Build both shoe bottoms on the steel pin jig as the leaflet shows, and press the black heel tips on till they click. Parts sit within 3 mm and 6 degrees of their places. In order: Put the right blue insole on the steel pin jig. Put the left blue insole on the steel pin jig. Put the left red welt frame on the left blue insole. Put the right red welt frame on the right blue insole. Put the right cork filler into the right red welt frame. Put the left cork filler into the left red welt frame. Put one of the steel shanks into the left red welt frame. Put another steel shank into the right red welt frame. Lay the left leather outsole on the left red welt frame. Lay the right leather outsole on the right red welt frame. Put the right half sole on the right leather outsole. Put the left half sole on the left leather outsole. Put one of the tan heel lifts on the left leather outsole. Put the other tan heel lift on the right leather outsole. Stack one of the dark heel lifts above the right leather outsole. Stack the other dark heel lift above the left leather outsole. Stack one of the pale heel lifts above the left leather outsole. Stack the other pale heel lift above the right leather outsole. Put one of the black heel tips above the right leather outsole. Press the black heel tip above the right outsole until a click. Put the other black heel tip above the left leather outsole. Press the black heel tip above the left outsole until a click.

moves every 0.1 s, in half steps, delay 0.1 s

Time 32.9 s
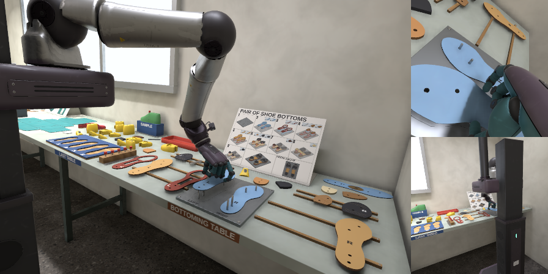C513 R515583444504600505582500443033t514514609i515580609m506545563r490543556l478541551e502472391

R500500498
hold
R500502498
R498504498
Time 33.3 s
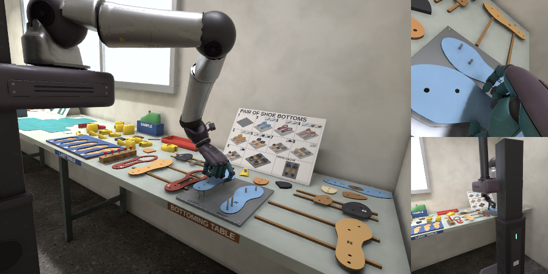C513 R516583444504600505582500443033t514514609i515580609m506545563r490543556l478541551e502472391

R498504498
R498502500
hold
hold
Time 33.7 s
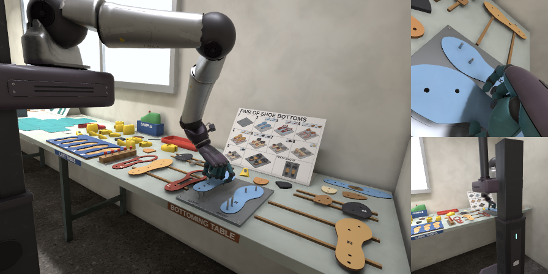C513 R516584444504600505582500443033t514514609i515580609m506545563r490543556l478541551e502473391

R498506500505500497500t502506499
R498512500509498496500
R496516499
R498514500502500498500
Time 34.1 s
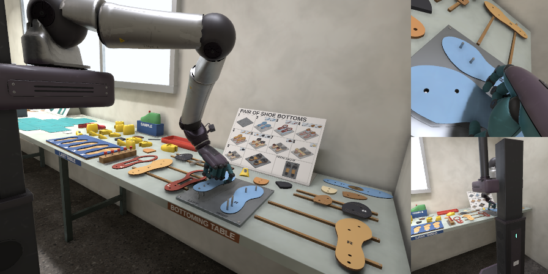C513 R516585444505599508583500444033t515514609i515580609m506545563r490543556l478541551e502474390

R498516502
R498520502
R500524500e500524502
R500526500
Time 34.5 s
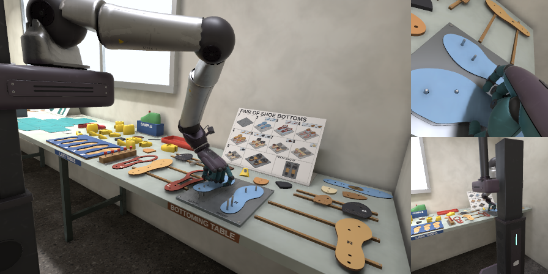C513 R515587444506599509582500443033t515515608i515580609m506545563r490543556l478541551e502476391

R500522500
hold
Rt500504499i500496502
Ri500497502m500500501r500500501
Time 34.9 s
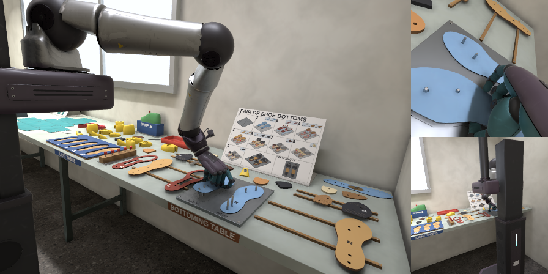C513 R516590443507599508582499443028t516519608i516578608m506545563r490543556l478541551e502478391

Rt500501499i500496500
Rt500503498i501494497
Ri501494497m500500499r500500499
Ri501494498
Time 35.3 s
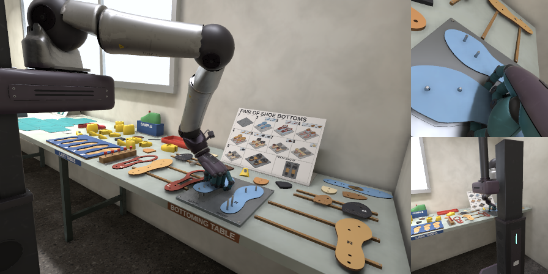C513 R516591443506599508582500443025t516521606i516578608m506545564r490543557l478541551e502478391

Rt501500501i501495500
R493496505t501496508i499499507m500500502r500499502l500500501
Rt501488516i499507515m500499504r500498507l501499503
R491494504t499484516i499509515m500499510r500498508l501498505
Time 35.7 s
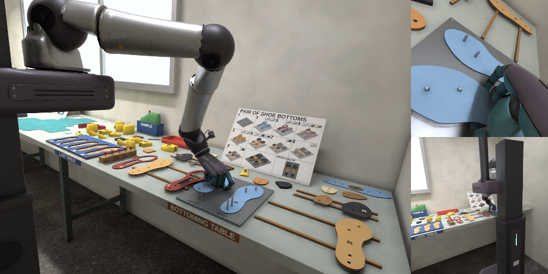C513 R516591444506599509582500443027t517520611i515578612m506545564r490542557l478541552e502478391

R491496502t499484511i500510511l500499504
R491504502t499482505i501510505m500500506r500499503
R491506502t498481502i501510502m500500503r500500502l500500502
R491506502t498481499i500504500
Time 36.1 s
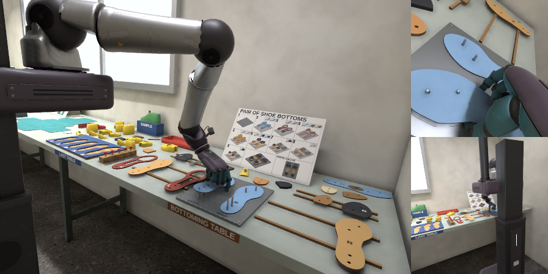C513 R516587444506599509582500443036t517515624i515589626m506543573r490540565l478540556e502476391

R491502502t499484498i500502499r500500501l501499503
R494498501t500502500i500495500m500500499
R494486499t500516501i500486501m500500497r500500497l501500499
R496462497t500503501i500497500m500500499r500500499l500500499
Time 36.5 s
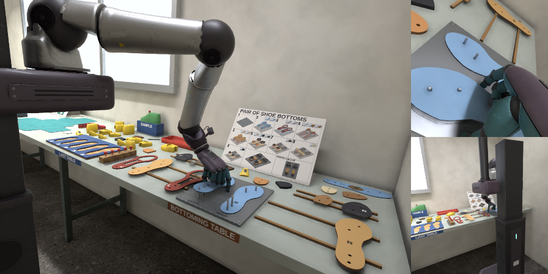C513 R515588445506599509582500443050t516503624i515591626m506543574r490540566l479539559e502476391

R498438498m500500501r500500501l500500501
R498428500t500493500r500500502e499448484
R498434500e498458479
R498456500e499472487
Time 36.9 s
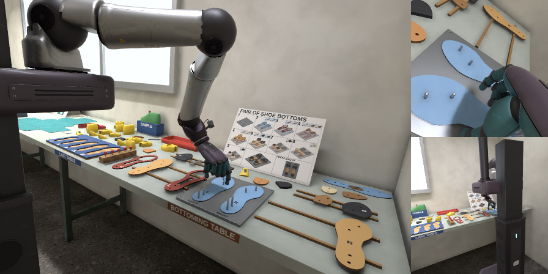C513 R515578444506599509582500443048t516504624i515590625m506543574r490540566l479539560e502468389

hold
hold
hold
hold
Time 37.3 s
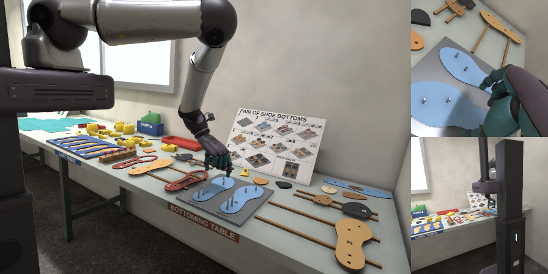C513 R515574444506599509582500443049t515503625i515590625m506543574r490540566l479539560e501466388

hold
Rt500499500i500501500m500500502
Rt500495500i501506500m499502515r500498507l500500501
Rt500490500i504511500m498514536r499505531l502497517
Rt500488499i505512499m498545546r496535553l499515542
Rt500490499i504506500m499559534r496558546l494550545
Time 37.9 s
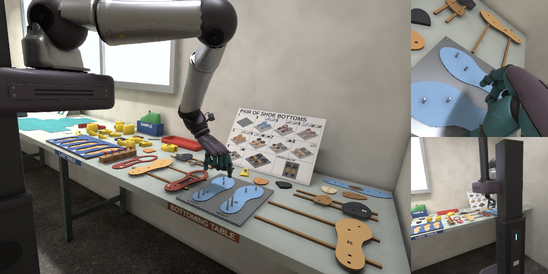C513 R515574444506599509582500443071t515493624i519601625m504558611r489545599l480536580e501466388

Ri502504499m500548514r497556523l492563525
Rt500497499i501503499r501536503l494547502
Rm500508499r502516498l499520494
Rr501507499l500509495
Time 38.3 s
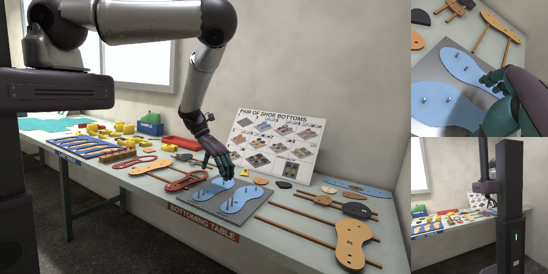C513 R515574444506599509582500443096t515488623i521602625m504605625r487604622l472599605e501466388

hold
hold
Rl500499501
hold
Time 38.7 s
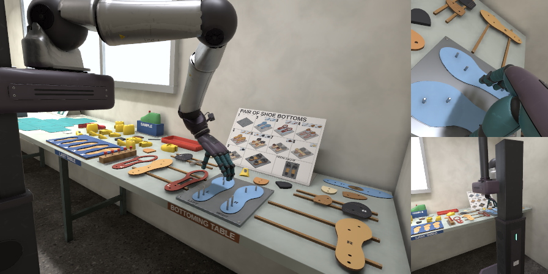C513 R515574444506599509582500443096t515488623i521602625m504606625r487607622l472604602e501466388

R487496503498500502500t500516501i500491500m500489500r500490500l500493504
R464492515t500517501i500490500m500487500r500488500l500492504
R439490530495500503500t500515501i500490500m500488500r500489499l500491504
R418492540493500505500i500498499r500490500l500492503e501514555
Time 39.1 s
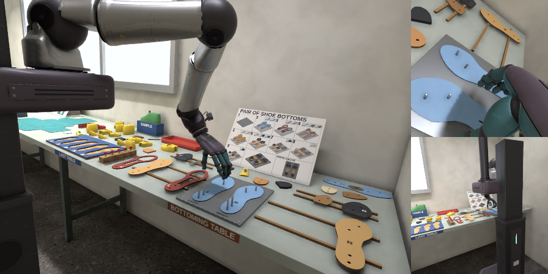C513 R510573447505600507582500443075t515504624i521592626m504594625r487595622l472595607e502466391

R405498546491500506500i500496500m500495500r500496500l500498501e498526567
R400506547488500508500t500502500i501500500m500499500r500496500l500498501e494538578
R411522543490500508500t500507500i500498500m500499500
R439538530t500502500m500499500
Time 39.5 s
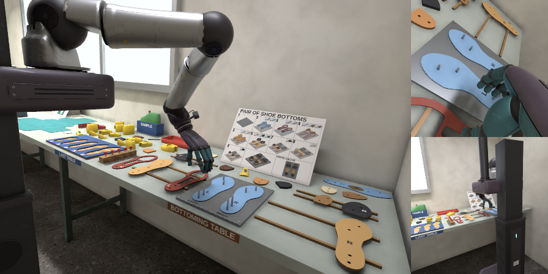C513 R494574455501600501582500443068t515508624i521590625m504591625r487589622l472592608e501471404

R466546515t500507500i500495500m500497500
R485536503t500496500i500498500
hold
Ri500501500
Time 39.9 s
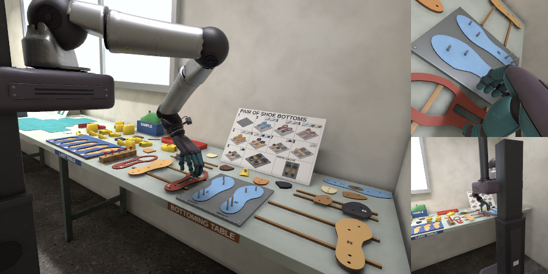C513 R489580456499600500582501443065t515508625i521587625m504588625r487589622l472591609e500477408

hold
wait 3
R494518499498502498500
R491536496
R491544496
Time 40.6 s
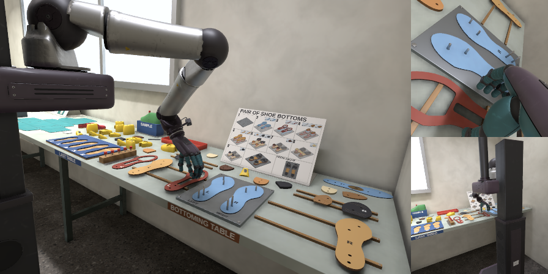C513 R489583456500600500582500443067t515506625i521588625m504588625r487589622l472591609e499479410

R495538497
R498528498
R498520500e498520500
R500512500
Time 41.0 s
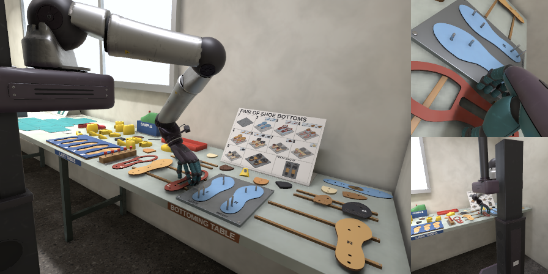C513 R488589456500600499582499443067t515506625i521588625m504588625r487589622l472591609e499483411

hold
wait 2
Rt500505500i500495500m500495501r500495500l500495501
hold
Ri500495500m500495500r500495500l500495500
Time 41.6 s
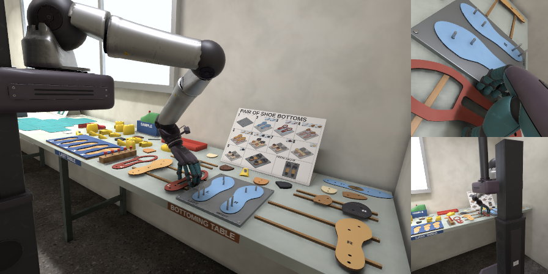C513 R489590456501600499582499443062t515508625i521585625m504585625r487586622l472588610e499484411

Rt500504500i500495500m500495500r500495500l500497499
Rt500504500i500495500m500495500r500495500l500497500
Rt500504500i500495500m500495500r500495500l500495500
Rt500499500i500500499m500495500r500495500l500494500
